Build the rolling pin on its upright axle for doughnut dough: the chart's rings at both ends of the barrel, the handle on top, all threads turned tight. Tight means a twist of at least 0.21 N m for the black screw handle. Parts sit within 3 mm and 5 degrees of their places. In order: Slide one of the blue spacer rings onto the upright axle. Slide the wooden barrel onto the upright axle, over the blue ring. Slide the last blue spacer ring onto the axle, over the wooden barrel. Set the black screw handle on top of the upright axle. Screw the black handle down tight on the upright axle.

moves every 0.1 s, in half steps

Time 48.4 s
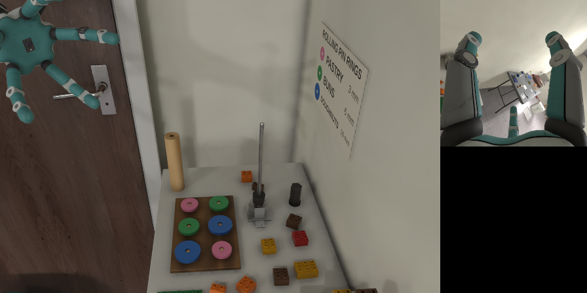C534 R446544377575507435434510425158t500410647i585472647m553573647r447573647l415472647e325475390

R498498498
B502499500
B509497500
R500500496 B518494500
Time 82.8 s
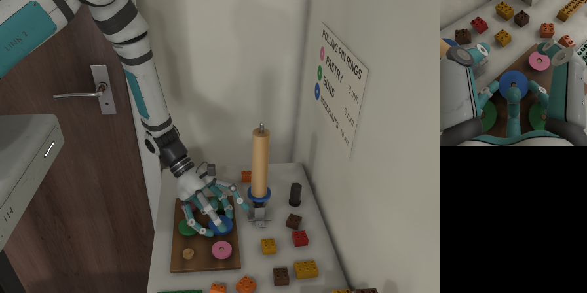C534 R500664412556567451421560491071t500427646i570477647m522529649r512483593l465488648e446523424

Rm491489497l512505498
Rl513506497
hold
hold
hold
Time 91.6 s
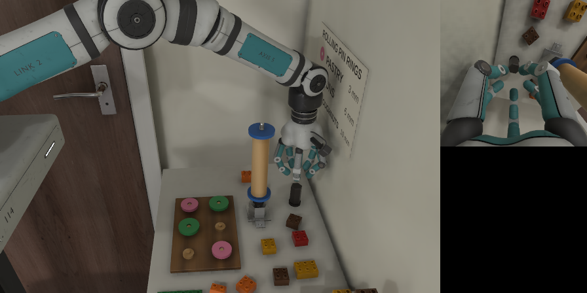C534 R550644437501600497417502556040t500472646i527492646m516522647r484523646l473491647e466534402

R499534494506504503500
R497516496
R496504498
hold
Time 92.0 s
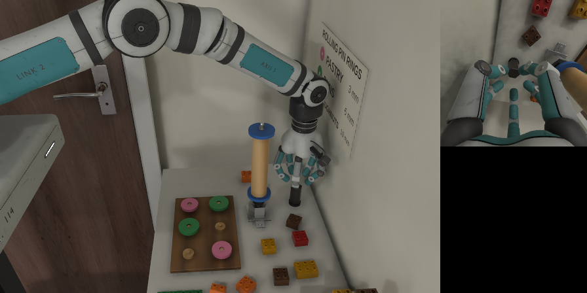C534 R550649437500600500419500558040t500472646i527492646m516522647r484523646l473491647e468537402

hold
hold
R500512498500504500500
R500526498500506500500
R498536498
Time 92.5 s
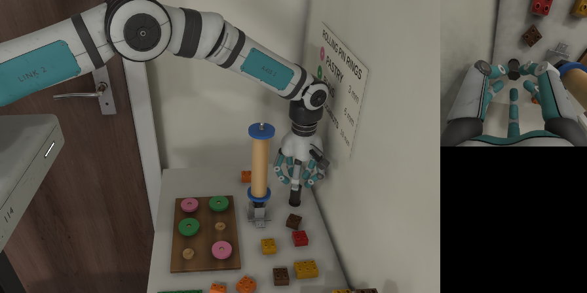C534 R550652437500600500420500559040t500472646i527492646m516522647r484523646l473491647e468540402

R498536498500502500500
R498532498
R498524498
R498512498
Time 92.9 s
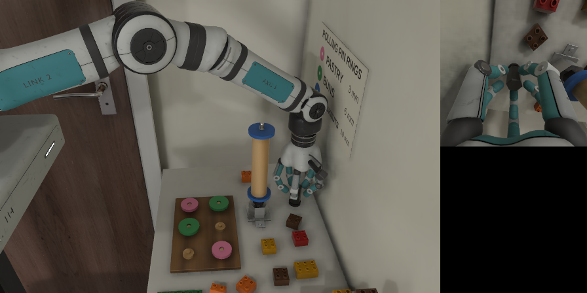C534 R551660437499600500420500561040t500472646i527492646m516522647r484523646l473491647e469545403

hold
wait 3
Rt500503500i497501500m498497500r501497500l503501500
Rt500505500i496501500m497496500r502496500l505502500
Ri496501500m497496500
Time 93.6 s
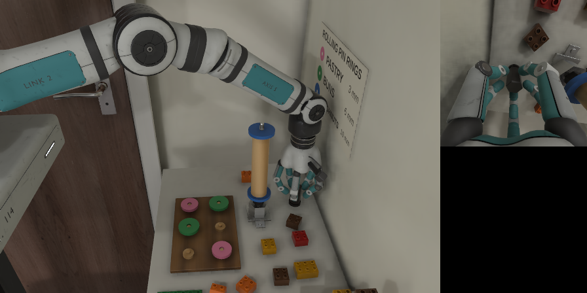C534 R551661437499600500420500561038t500473646i526492646m516522647r484522646l474492647e470546403

Rt500505500i495501500m497496500r503496500l505502500
Rt500505500i495501500m497496500r503496500l505502500
Rt500505500i495501500m497496500l505501500
Rt500505500i495502500m497495500r503496500l505502500
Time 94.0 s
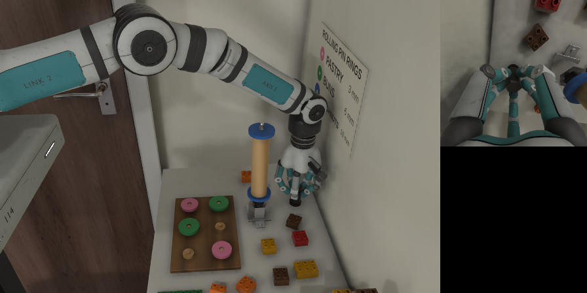C534 R551660437499600500420500561027t500479647i521493647m513517647r487517647l480494647e470546403

Rt500499500i500501500m500499500r503496500l501500500
Rt500503499i496501498m497496498r502498499l504501498
Rt500507496i491503495m493491494r505493495l510503495
Rt500512494i485505492m490487491r508489492l515505492
Rt500510495r508490493
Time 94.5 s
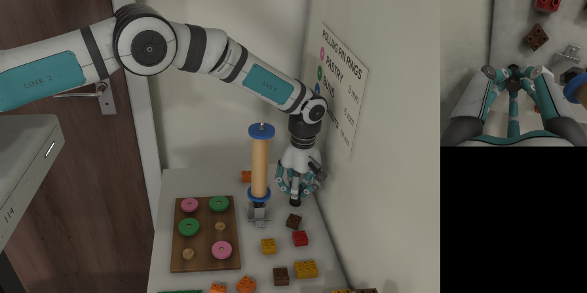C534 R551661437499600500420500561023t500481647i519493647m511516647r489515646l482494647e470546403

Rt500508496i489504494m493489494r506493495l511503494
Rm494489494
hold
hold
R498480500500500498500
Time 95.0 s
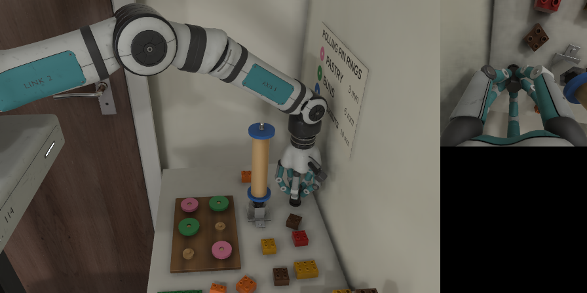C534 R551661437499600500420500561023t500481646i519493647m511516647r489515646l482494647e470546403

R496460500
R490438503500496498500
R483424506498490500500
R480408514496484500500
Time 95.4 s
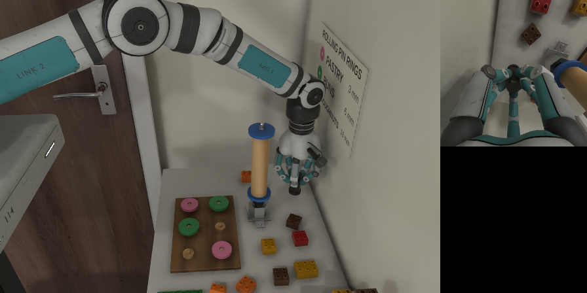C534 R549651437501600500419501559023t500481646i519493647m511516647r489515646l482494647e467536402

R478400517496480500500
R477394519498478498500
R479394520500478496500
R480394518502478498500i488505494m494488493r506492495
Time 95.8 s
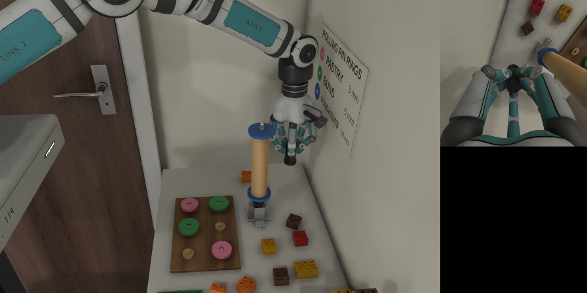C534 R545626442503600498410504544023t500481646i519493647m511516647r489515646l482494647e459520403

R480394512502478498500t500509495i487505493m493487492r507491494l513504493
R477394503504478499500t500511494i485506492m492485491r508489493l514504492
R472392497504478499500l515505492
R466396482504478499500
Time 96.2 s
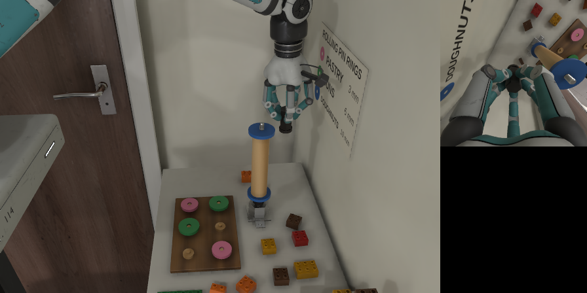C534 R541606444505600501405504530022t500481646i519493646m511516647r489515646l482494646e450507399

R461404471502478500500
R455416454500478504500l514504492
R451434443497478506500
R453464442497484506500
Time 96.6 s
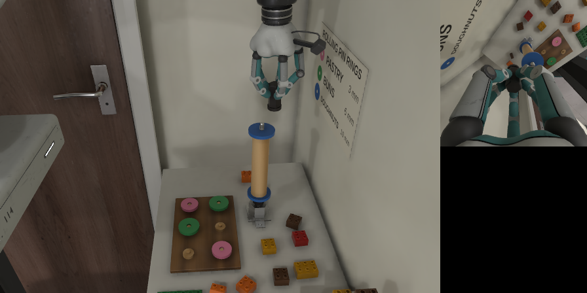C534 R530585435503600502401503511022t500481646i519493646m511516647r489515646l483495646e439494392

R460492449495488505500
R474516467t500509496i487505493m494486493r506491495l512503494
R488526482498498502500t500508496i488505493m495488493r505492495l511503494
R495520493t500507497i489505494m495488494r505493496l510502495
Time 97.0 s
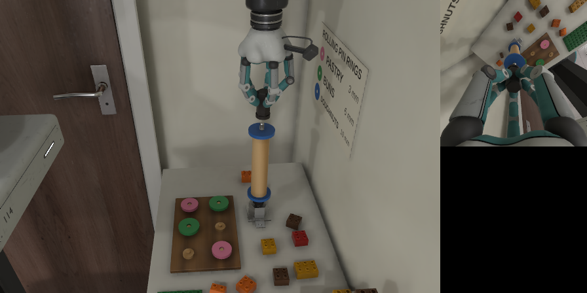C534 R525587427501600500400501506023t500481646i519493646m512516647r489515646l483494646e436491389

hold
hold
hold
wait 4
R497502496500498502500
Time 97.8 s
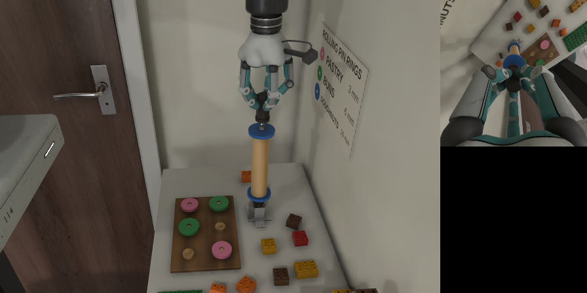C534 R525588427501600500400501506023t500481647i519493647m512516647r489515646l482494646e436491389

R497506496
R499506496
R498506498
R498508498
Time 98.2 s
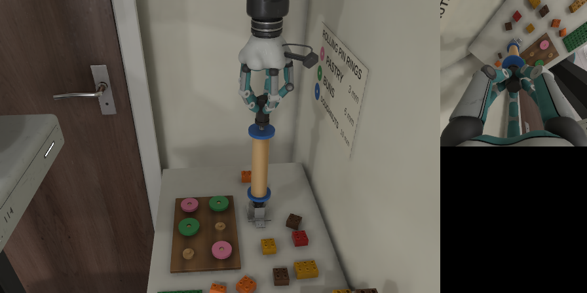C534 R525590427500600500400500505023t500481647i519493647m512516647r489515646l482494646e437492389

R498508498
R498508498
R496506498
R496506498
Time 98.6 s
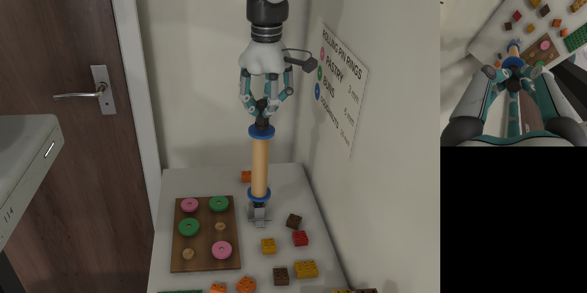C534 R524592427499600500400500505023t500481647i519493647m512516647r489515646l482494646e437492389

R498504498
R498502498
hold
hold
R498500498502520500500t501510495i487506493m493486492r506491495l512503494
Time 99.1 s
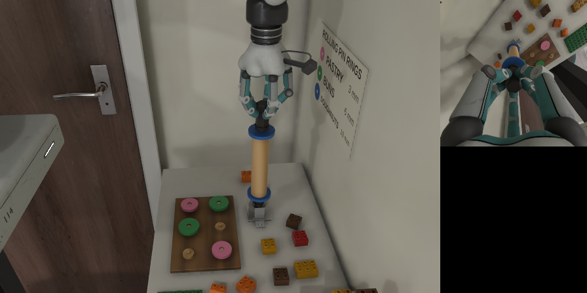C534 R524593427500600500400500505023t500481647i519493646m512516647r489515646l482494646e437492389

R498500498502544500500t501511495i485507492m493485492r507490494l514504493
R496500498500570500500t501511494i485507491m492484491r507489493l514504492
R496500500500592500500l514503492
R496500500500602500500t501511494
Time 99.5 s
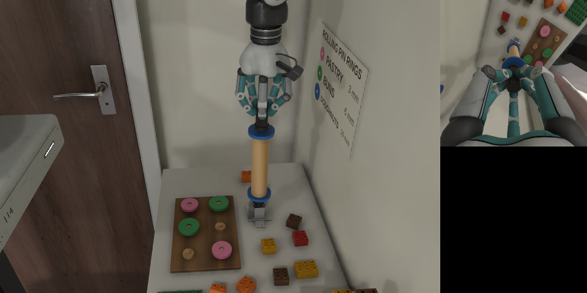C534 R524593427500600500415500552022t500481646i519493646m512516647r489515646l483495646e437492389

R496500498500602500500
R498500498500602500500
R498500500500604500500
R498500500500604500500
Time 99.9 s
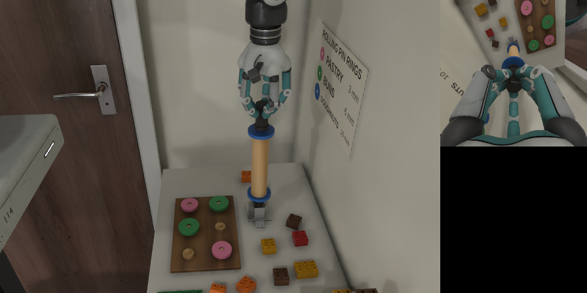C534 R524593427500600500476500597022t500481646i519493646m512516647r489515646l483495646e437492389

R498500500500602500500
R498500498500602500500
R498500498502602500500
R498500498502602500500
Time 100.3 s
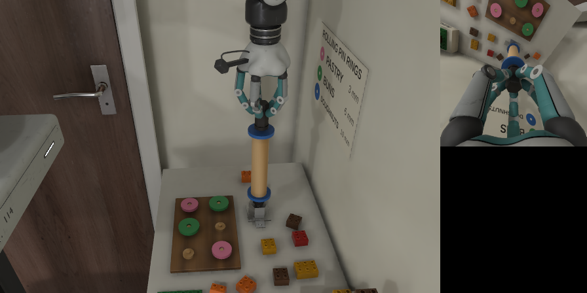C534 R524593427500600500551500586022t500481646i519493646m512516647r489515646l483495646e437492390

R498500498500598500500
R498500498500574500500
R498498500500548500500
R498498498500536500500
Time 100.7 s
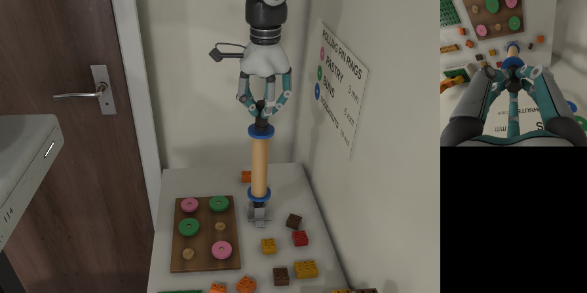C534 R524593428500600500589500545022t500481646i519493646m512516647r489515646l483495646e437492390

R498500498500534500500t501509495i487507493m493486492r505491495l511501494
R498500498500534500500t501507496i490507494m494488493r503493496l509501496
R498498498500534500500t501508496i489507494m494487493r504492496l510501496
R498498498500534500500t501510495i486507492m493486492r505491495l511502495
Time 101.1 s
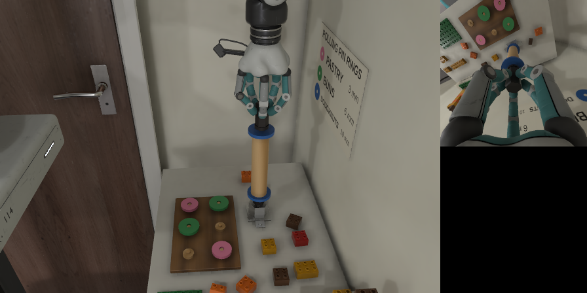C534 R524593428500600500598500520023t500481646i519494646m512516647r488515646l482494646e437492390

R498500498500534500500t501510495m493485492r506491495l513502494
R498500498500534500500t501511495
R498500498500534500500t501511495i485508491m492484491r507490494l514503493
R498500498500532500500i484508491
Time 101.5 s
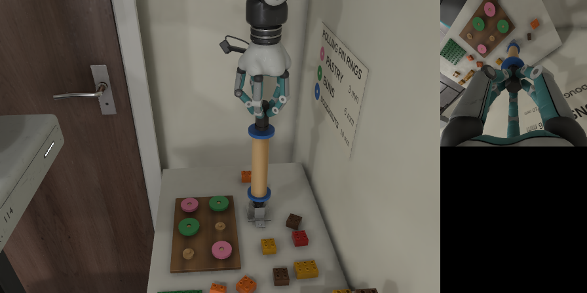C534 R525593428500600500600500494022t500481646i519494646m512516647r489515646l482494647e438492390

R498500498500532500500t501511494
R498500498502534500500t501511494i485507492
R498500498502534500500t501511494
R498498498500534500500
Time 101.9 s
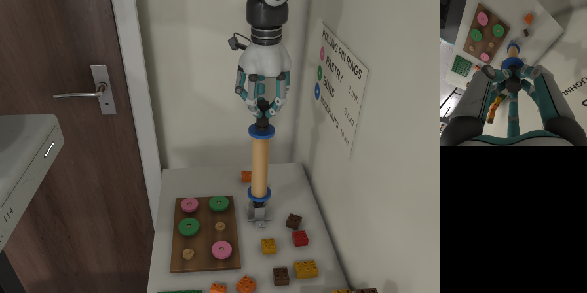C534 R525593428500600501595500469022t500481646i519494646m512516647r489515646l483494646e438492390

R498500498500534500500
R498500498500534500500
R496498498500538500500
R498500498500562500500
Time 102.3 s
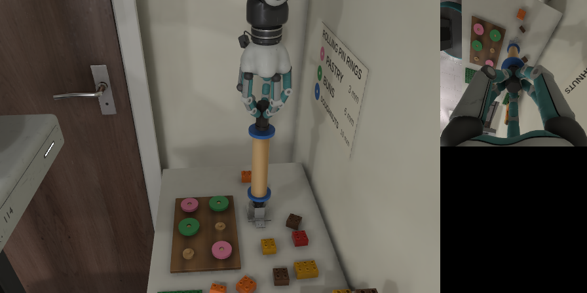C534 R525593428500600500583500444022t500481646i519494646m512516647r489515646l483494646e438492390

R498500498500588500500
R499500496500600500500
R499500496500602500500
R499500496500602500500
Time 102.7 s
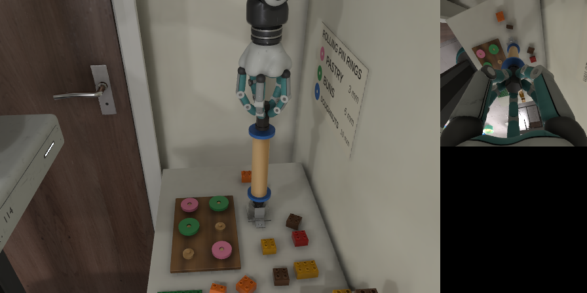C534 R525593427500600500526500403022t500481646i519494646m512516647r489515646l483494646e438493390

R498500498500604500500
R498500498500604500500
R496500498500602500500
R497500496500602500500
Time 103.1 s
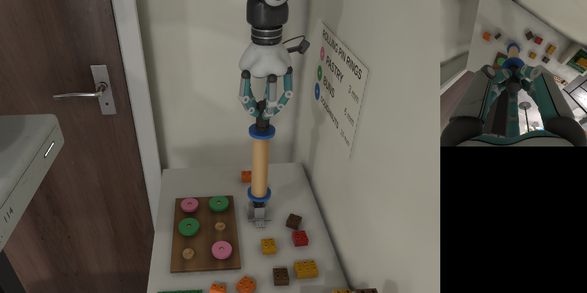C534 R525594427500600500450500413022t500481646i519494646m512516647r489515646l483494646e438493390

R497500496502596500500
R498500498502560500500
hold
hold
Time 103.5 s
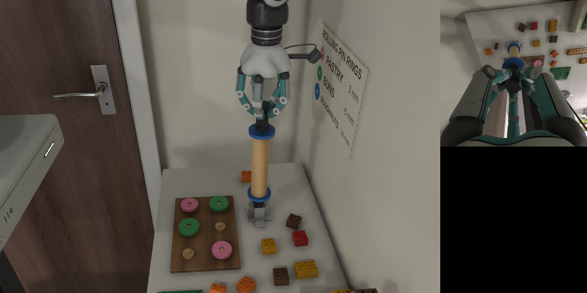C534 R525594427500600501417500444022t500481646i519494646m512516647r489515646l482494646e438492389

R498500498500500500500
hold
hold
R498500498500496500500t501508496i489506494m495487493r505493496l510502495
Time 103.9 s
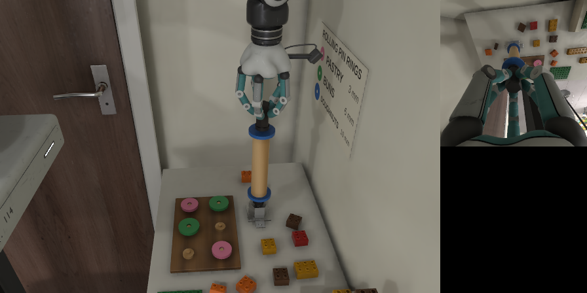C534 R525594427500600500417500445022t500481646i519494646m512516647r489515646l482494646e438492389

R498500498500494500500t500503499i496502498m498496498r502497499l503501499
R496500498500490500500t500499500i501500500m500501500r500501500l499500500
R496500498500480500500
R498500498500448500500t500499500i501500500m501500500r500501500
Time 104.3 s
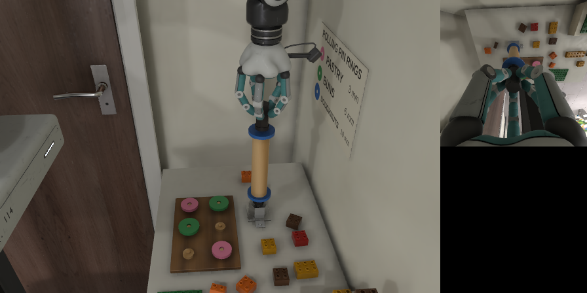C534 R525593427500600500420500440025t500480647i520493647m512518647r488516646l481494647e438492390

R498500498500412500500m501500500r500501500l499500500
R498498498500398500500t500497500i503499500m503501500r498503500l497499500
R496498498502396500500t500494499i505498499m504504499r497505499l493498499
R496498498502396500500t500494499m503503499r497506499
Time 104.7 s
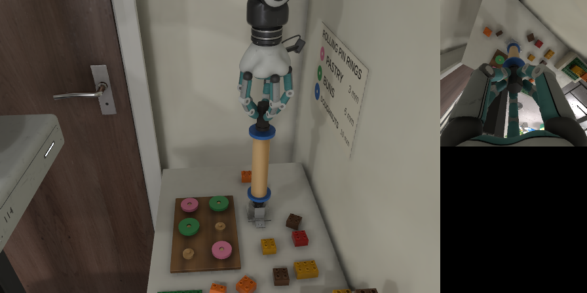C534 R525594427499600500481500402031t500477647i523493646m514519647r486518646l479493647e438493390

R498496498500396498500t500497500i502499500r498503500l496499500
R498496498500396498500
R498498498500396500500
R498498498500396500500
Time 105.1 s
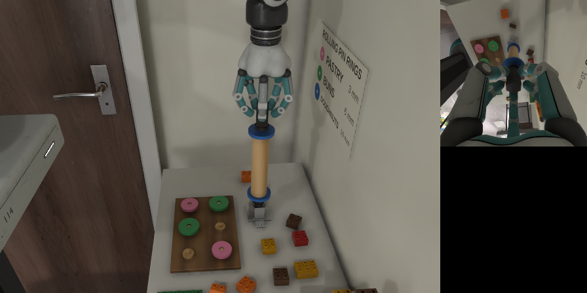C534 R525594427500600500557500418037t500474646i525492646m516522646r484522646l475492647e438492390

R498498498502394500500
R498498498502396500500
R498498498500396500500
R498498498500396498500
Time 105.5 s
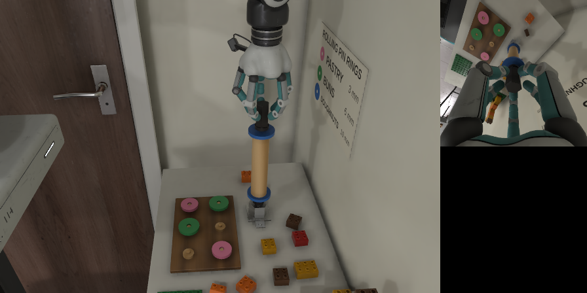C534 R525594427499600500599501483037t500474646i525492646m516522646r484522646l475492647e438493389

R496498500500396498500
R496498498500396500500
R498498498500396500500
R498498498500396500500
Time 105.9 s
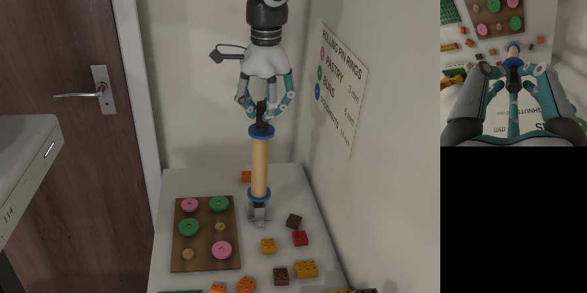C534 R524594427500600500581500558037t500474646i525492646m516522646r484522646l475492647e438492389

R498498498500396500500
R498498498500396500500
R496498498500396498500
R496498498500396498500
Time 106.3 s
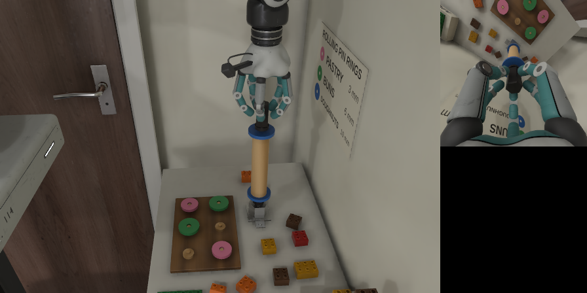C534 R524594427500600500515500599037t500474646i525492646m516522646r484522646l475492647e438492390

R498496498500396500500
R498498498500396500500
R498498498500396500500
R496498498500396500500
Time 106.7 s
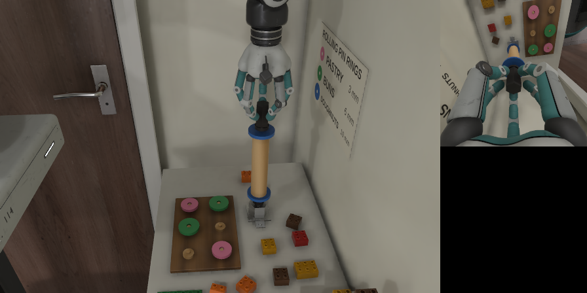C534 R524594427500600500440500580037t500474646i525492646m516522646r484522646l475492647e438492390

R496498500502396500500
R498498500502396500500
R498496498500396498500
R498498498500396498500
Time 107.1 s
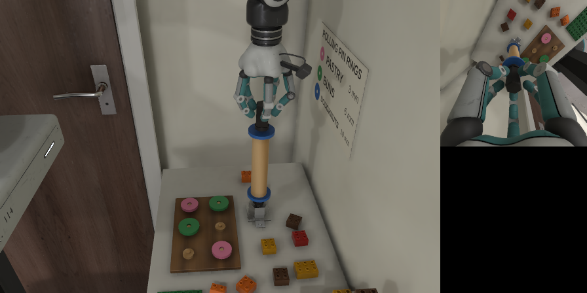C534 R524594427500600500401500514037t500474646i525492646m516522646r484522646l475492647e438492390

R496498498500422500500
R498498498500466500500
hold
hold
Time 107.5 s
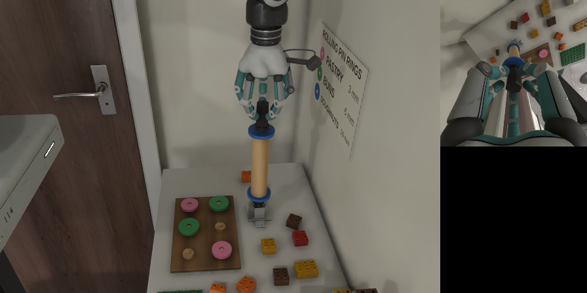C534 R524594427500600500402500479037t500474646i525492646m516522646r484522646l475492647e438492390

Rr500501500
Rt500504500i497501500m498497500r502498500l504501500
R496498498500504500500t500505500i496502500m497496500r502497500l505502500
R496498498500506500500t500505500i496502500
R498498498500512500500t500505500i495502500m497496500r502497500l505502500
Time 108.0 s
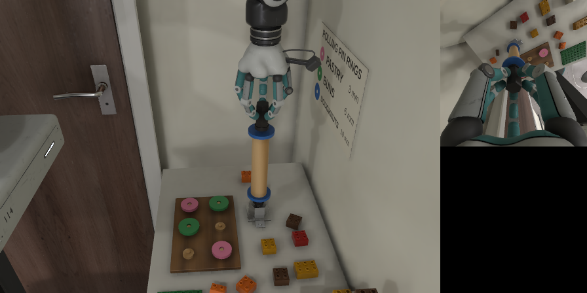C534 R524594427500600500402500481030t500478647i522493647m514519647r486520646l478493647e438492390

R498498498500546500500t500505500i495501500m497496500r502497500l505502500
R498498498500582500500t500505500i495501500m497496500r502497500l505501500
R498498498500598500500t500499500i495502500m500500499r500500501l501500500
R498498498500602500500t500503498i496502498m497497498r502497498l505501497
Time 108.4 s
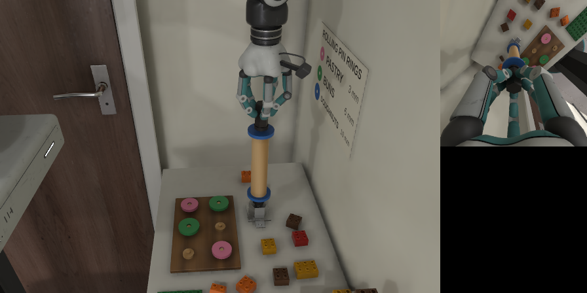C534 R524594427499600500406500533026t500481647i518494647m513516647r487519647l480494648e438492390

R498500498500604500500t500507496i491503495m493492495r505492495l511503494
R496498498500604500500t500511494i486505491m490488492r509487492l516505491
R496498498500602500500t500511495i486505491m490487492r509487492l517505491
R498498498500602500500m490488492
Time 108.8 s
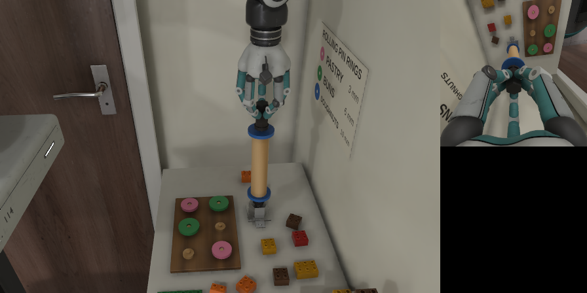C534 R524594427500600500456500590023t500483646i516494646m512515646r488518646l481495647e438492390

R498496498500604500500i487506492
R498496498500604500500t500510495
R498496498500602500500
R498496498500602500500
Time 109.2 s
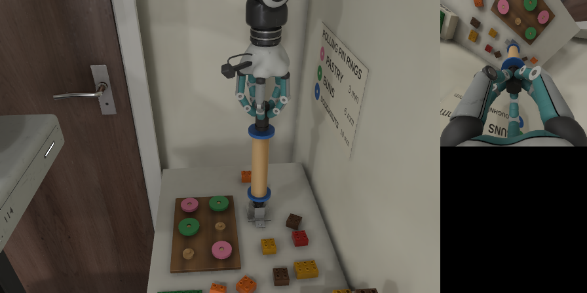C534 R524594427500600500532500595023t500483646i516494646m513515646r488518646l482495647e438492390

R498496498500602500500
R498496498500598500500
R498496498500574500500
R498496498500548500500m489489492r508487493
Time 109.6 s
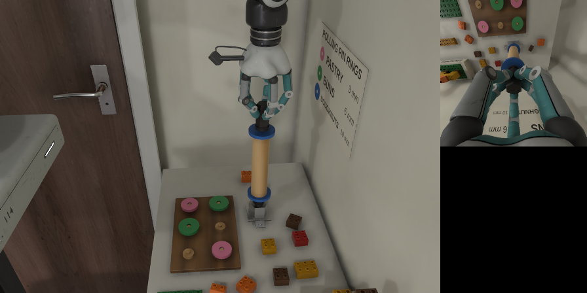C534 R524594427500600500583500556023t500483646i516494646m513515646r488518646l482495647e438492390

R498496498500536500500
R496496498502534500500
R496496498502534500500
R498496498500534500500
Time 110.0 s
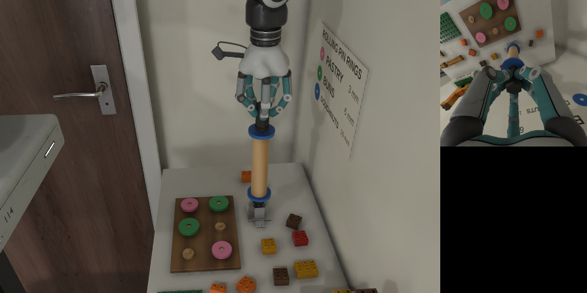C534 R524594427500600501596500527023t500483646i516494646m512515646r488518646l482495647e437492389

R498496498500534500500
R498496498500534500500
R498496498500534500500
R498496498500534500500
